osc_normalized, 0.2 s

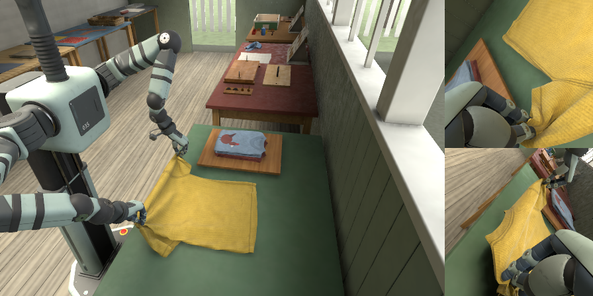R 339 -189 888, 6 8 -100, 16 98 9, 0, tips 7 42 102, 18 38 104, 5 48 108, -11 38 103. L 360 173 904, -16 0 -99, -98 -13 16, 0, tips 13 -36 104, 18 -45 106, 5 -43 106, -11 -38 102. Base. Camera 765 -716 1610, -19 80 -58, 98 22 -2

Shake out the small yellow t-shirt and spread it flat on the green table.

[0.011, 0.004, -0.073, 0.000, 0.000, 0.000, 1.00, 0.000, 0.000, 0.000, 0.000, 0.000, 0.000, 0.000, 0.000, 0.000, 0.000, 0.000, 0.000, 0.018, -0.003, -0.093, 0.010, -0.036, 0.027, 1.00, 0.000, 0.000, 0.000, 0.000, 0.000, 0.000, 0.000, 0.000, 0.000, 0.000, 0.000, 0.000, 0.000, 0.000, 0.000]
